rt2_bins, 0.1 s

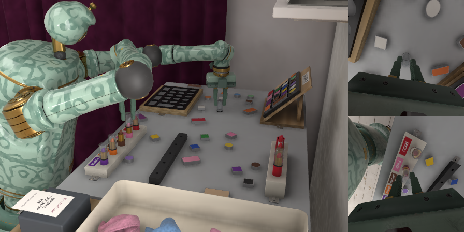R 375 -6 102, 1 0 -100, 94 35 0, 23. L 713 282 40, 1 2 -100, 100 7 1, 23. Base. Camera 534 -1159 590, -1 92 -39, 100 1 0

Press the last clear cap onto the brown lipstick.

0 128 128 128 128 128 128 255 128 128 128 128 128 128 255 128 128 128
